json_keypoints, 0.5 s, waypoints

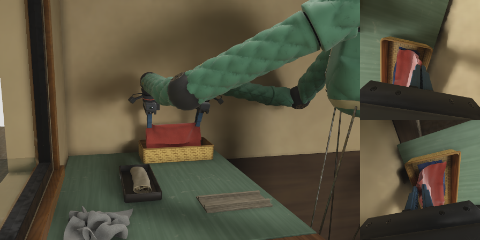R 748 -284 154, 25 -7 -97, -59 78 -21, 11. L 931 -141 154, 12 -17 -98, 60 -77 21, 3. Base. Camera 141 1219 467, 41 -89 -18, -91 -42 1
{"right": {"points": [717.7, -274.9, 269.5, 756.8, -296.0, 157.0, 738.7, -271.7, 150.4]}, "left": {"points": [916.5, -120.6, 271.7, 938.1, -149.9, 156.8, 924.4, -132.4, 152.0]}, "base": [0.0, 0.0, 0.000]}

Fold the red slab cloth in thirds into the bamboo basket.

{"right": {"points": [727.7, -285.4, 242.7, 767.5, -309.8, 131.2, 751.0, -287.9, 124.1]}, "left": {"points": [925.1, -132.2, 244.7, 950.3, -165.2, 131.4, 936.0, -146.9, 125.5]}}
